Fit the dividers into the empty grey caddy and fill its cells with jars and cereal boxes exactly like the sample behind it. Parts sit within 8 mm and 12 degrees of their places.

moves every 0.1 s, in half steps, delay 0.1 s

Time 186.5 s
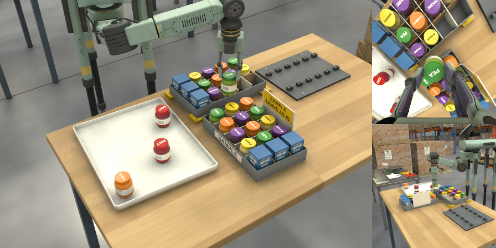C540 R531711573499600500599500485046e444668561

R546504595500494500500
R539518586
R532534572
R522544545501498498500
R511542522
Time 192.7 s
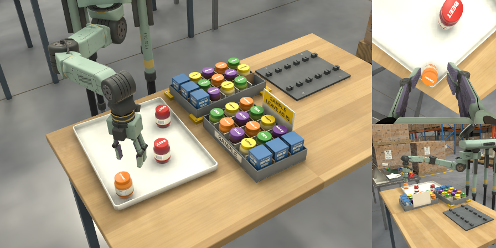C540 R450725483500600501594500466060e398681556

R473498466
R490498486
hold
hold
R502500499500502500500
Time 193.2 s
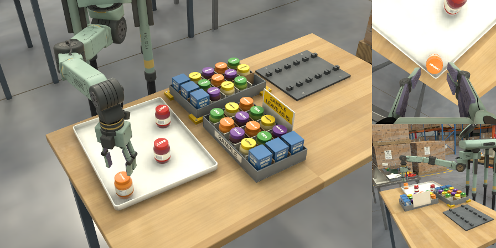C540 R444725477500600500594500467060e402681555

hold
R502506499
R501518498
R501532498
R499542498
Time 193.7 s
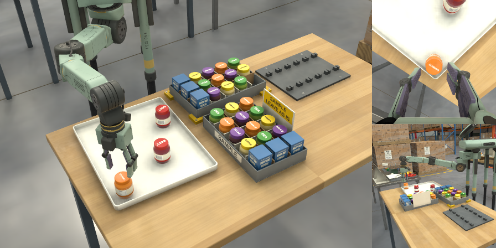C540 R445727476500600500594500466060e402682554

R499542498
R499536498500500500480
R500520500
R500508500
hold
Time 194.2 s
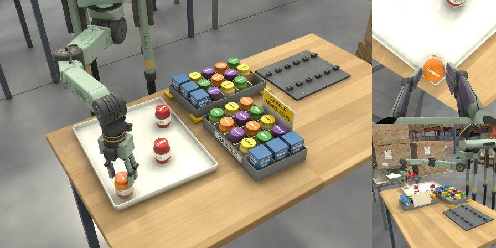C540 R445735476500600500594500466052e401686554

hold
hold
hold
R500488500500500500492
R500468500
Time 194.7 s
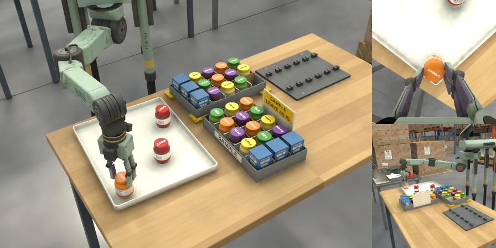C540 R445735476500600500594500466046e400686554

R502434501
R506404506
R519402521500496500500
R536420543500494500500
R555448565500492500500
